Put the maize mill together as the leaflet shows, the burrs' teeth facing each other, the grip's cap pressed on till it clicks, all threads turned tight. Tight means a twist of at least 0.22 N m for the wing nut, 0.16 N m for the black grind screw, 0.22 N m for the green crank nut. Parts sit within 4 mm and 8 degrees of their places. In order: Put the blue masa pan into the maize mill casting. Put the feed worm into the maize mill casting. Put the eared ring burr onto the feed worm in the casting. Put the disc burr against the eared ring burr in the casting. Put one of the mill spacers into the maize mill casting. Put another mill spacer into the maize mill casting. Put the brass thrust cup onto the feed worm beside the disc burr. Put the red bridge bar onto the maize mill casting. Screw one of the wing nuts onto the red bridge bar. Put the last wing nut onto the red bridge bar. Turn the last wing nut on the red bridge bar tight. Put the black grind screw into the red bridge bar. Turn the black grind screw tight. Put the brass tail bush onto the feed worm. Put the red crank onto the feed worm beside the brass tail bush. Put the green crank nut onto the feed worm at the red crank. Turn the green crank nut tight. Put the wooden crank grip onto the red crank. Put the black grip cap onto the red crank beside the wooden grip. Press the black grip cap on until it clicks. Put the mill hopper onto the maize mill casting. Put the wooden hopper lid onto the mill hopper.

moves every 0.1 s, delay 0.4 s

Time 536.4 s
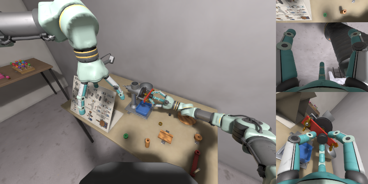C540 R526623384414500551547463580037t500473647i523513647m477513647e606591298 L465566323500600500600500499142t500582647i571459647m429459647e398512299

R499499498559500465500
R499498499558500466500
R499498499558500466500
R500498499558500466500
R500499499558500465500
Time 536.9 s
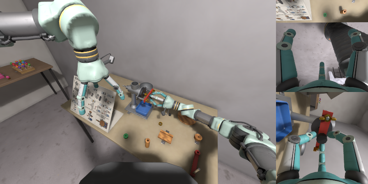C540 R526623384414500551510402517037t500473647i523513647m477513647e605598294 L465566323500600500600500499142t500582647i571459647m429459647e399512299

R500498499559500466500
R499498499559500466500
R499499498559500466500
R500498498558501466500
R500499498558501465500
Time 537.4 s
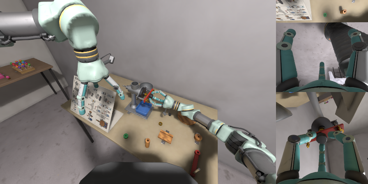C540 R526623384414500551463430438037t500473647i523513647m477513647e603604291 L465566323500600500600500499142t500582647i571459647m429459647e399512299

R500498499558500465500e491508498
R500498499559500465500
R499498499559500466500
R499499498559500466500
R500499499558500466500
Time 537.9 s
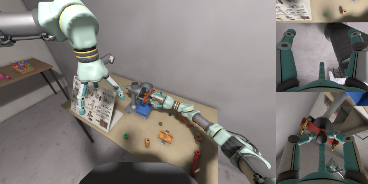C540 R526623384414500551450522416037t500473647i523513647m477513647e600610288 L465566323500600500600500499142t500582647i571459647m429459647e399512299

R500499499558500465500
R500498499558500465500
R500498498556500467500
R500498498540500477500
hold
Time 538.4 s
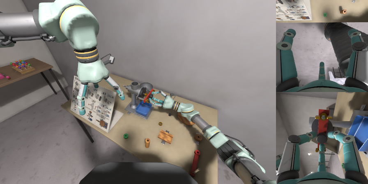C540 R526624384414500551482594471037t500473647i523513647m477513647e597614286 L465566323500600500600500499142t500582647i571459647m429459647e399512300

R500499499507500496500
hold
hold
hold
R499498499498500501500t500505500i496497500m504498500
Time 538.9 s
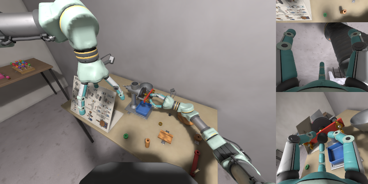C540 R526624384414500551522590537037t500473647i523513647m477513647e594617285 L465566323500600500600500499142t500582647i571459647m429459647e399512300

R499498499496500503500
R500498499493500504500t500505500i496497500m504498500
R500498498488500507500t500505500i495497500m504497500
R500498498474500515500t500501500i500500499m504497500
R499498498458500525500t500507497i491495496m508495496
R499499499447500531500t500512494i483492491m514492492
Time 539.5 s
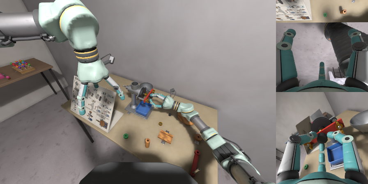C540 R526624384414500551522591536032t500477647i521512647m479512647e594617285 L465566323500600500600500499142t500582647i571459647m429459647e399512300

R500498499443500534500t500514493i480490490m516491491
R500499499442500534500m514492492e508488507
R500499499441500535500t500514494i480490490m515491492
R500499498441500535500t500515493i479489489m517490490
R500499498441500535500t500517491i476488486m520489488
